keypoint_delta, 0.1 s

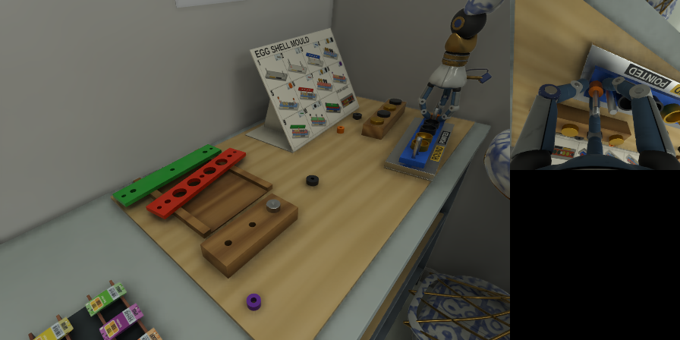R 533 366 818, -3 100 1, -70 -1 -71, 26, tips 0 -21 146, 18 11 146, -18 10 146. Base. Camera 425, -3 55 83, 100 5 0

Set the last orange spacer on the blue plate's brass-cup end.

R500495500503500503497499497t500500500i500500500m499501500 B500500500
